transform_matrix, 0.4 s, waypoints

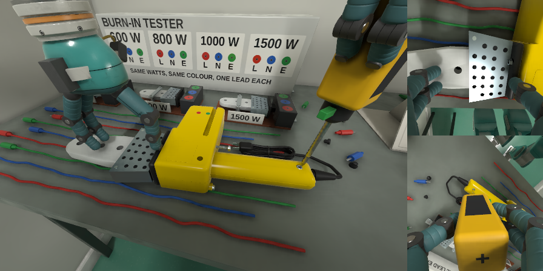R 374 -92 221, -1 4 -100, -69 72 3, 35, tips 0 -24 143, 12 28 146, -12 28 147. L 348 192 71, 1 -7 -100, 5 -100 7, 90, tips 0 54 145, 12 -53 147, -12 -53 147. Base. Head 14 40. Camera 190 20 243, 75 18 -64, 23 -97 0
right matrix: -0.720 -0.694 -0.006 0.374 -0.694 0.719 0.042 -0.092 -0.025 0.034 -0.999 0.221; gripper: 0.035; thumb: 0.000 -0.024 0.143; index: 0.012 0.028 0.146; middle: -0.012 0.028 0.147
left matrix: 0.999 0.048 0.012 0.348 0.049 -0.996 -0.074 0.192 0.008 0.075 -0.997 0.071; gripper: 0.090; thumb: 0.000 0.054 0.145; index: 0.012 -0.053 0.147; middle: -0.012 -0.053 0.147
base: 0.000 0.000 0.000
head: 0.237 0.697

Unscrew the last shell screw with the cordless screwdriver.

right matrix: -0.718 -0.696 -0.004 0.377 -0.696 0.717 0.039 -0.124 -0.025 0.031 -0.999 0.259; gripper: 0.021; thumb: 0.000 0.015 0.123; index: 0.012 -0.007 0.132; middle: -0.012 -0.008 0.132
left matrix: 0.998 0.063 -0.005 0.345 0.063 -0.998 -0.005 0.196 -0.005 0.004 -1.000 0.055; gripper: 0.076; thumb: 0.000 0.047 0.147
head: 0.227 0.696
